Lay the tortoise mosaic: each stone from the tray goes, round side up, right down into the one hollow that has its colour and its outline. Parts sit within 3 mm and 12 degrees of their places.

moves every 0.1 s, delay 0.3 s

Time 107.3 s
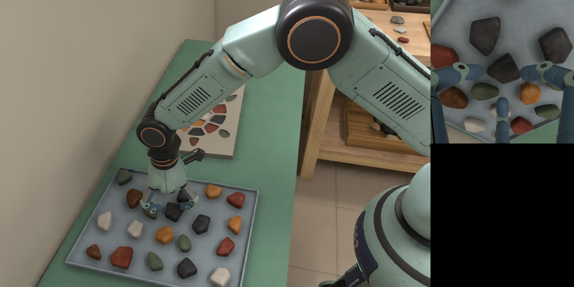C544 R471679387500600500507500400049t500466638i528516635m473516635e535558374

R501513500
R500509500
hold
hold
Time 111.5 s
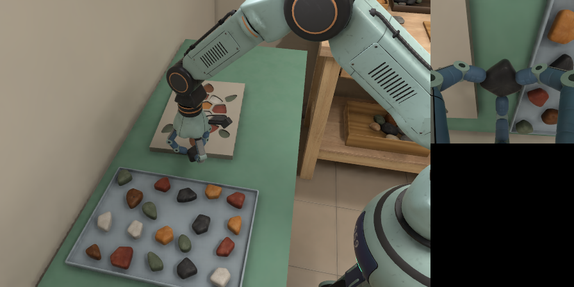C544 R485675429500600500437500423039t500469634i523513632m478512632e543558395

R518504559501531499500
R516508553501528500500
R513511544501523500500
R509510529501515500500
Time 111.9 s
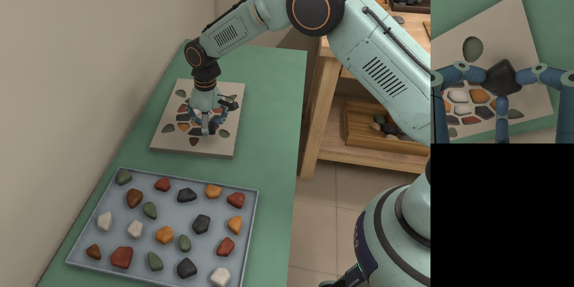C544 R492675453500600500410500456039t500469634i523513632m478512632e548564409

R504508514501507500500
R501504504
hold
R500500500
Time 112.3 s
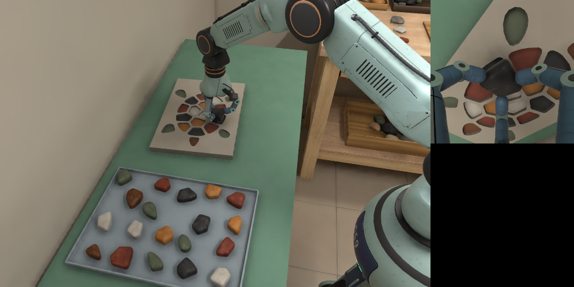C544 R500680475501600500400501495039t500469634i523513632m478512632e550573419

hold
hold
R500503501
R501507501500499500500
R501509501
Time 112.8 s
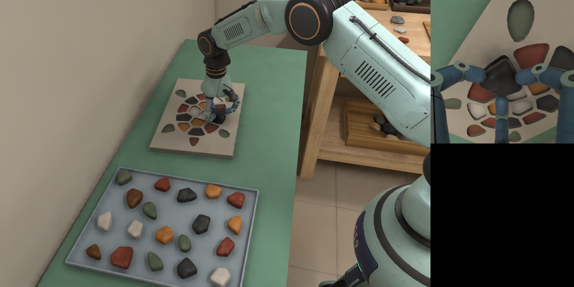C544 R500681476500600501400501497039t500469634i523513632m478512632e550574420

R500508501
R500506500
R500504500
hold
